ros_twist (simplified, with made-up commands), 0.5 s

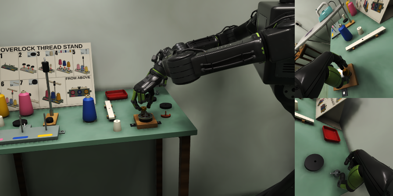R 518 -358 841, 9 -2 -100, 96 -25 9, 15, tips 17 26 106, 17 68 108, 6 43 74, -10 40 66, -21 39 60. L 520 -37 860, 1 -1 -100, -85 -53 0, 26, tips 15 -26 124, 24 -67 126, 6 -67 125, -10 -40 65, -22 -39 59. Base. Camera 285 1137 1332, 17 -92 -34, -98 -18 -1

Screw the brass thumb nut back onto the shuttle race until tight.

right_twist: {linear: {x: 0.000, y: 0.000, z: 0.000}, angular: {x: 0.00, y: 0.00, z: 0.00}}
right_gripper: {position: 0.015}
right_thumb: {thumb_x: 0.000, thumb_y: 0.000, thumb_z: 0.000}
right_index: {index_x: 0.000, index_y: 0.000, index_z: 0.000}
right_middle: {middle_x: 0.000, middle_y: 0.000, middle_z: 0.000}
right_ring: {ring_x: 0.000, ring_y: 0.000, ring_z: 0.000}
right_little: {little_x: 0.000, little_y: 0.000, little_z: 0.000}
left_twist: {linear: {x: 0.001, y: 0.000, z: -0.001}, angular: {x: 0.00, y: 0.00, z: 1.00}}
left_gripper: {position: 0.004}
left_thumb: {thumb_x: 0.003, thumb_y: -0.021, thumb_z: -0.003}
left_index: {index_x: -0.003, index_y: 0.018, index_z: -0.003}
left_middle: {middle_x: -0.001, middle_y: 0.014, middle_z: -0.003}
left_ring: {ring_x: 0.000, ring_y: 0.000, ring_z: 0.000}
left_little: {little_x: -0.001, little_y: 0.000, little_z: -0.002}
cmd_vel: {linear: {x: 0.000, y: 0.000}, angular: {z: 0.000}}
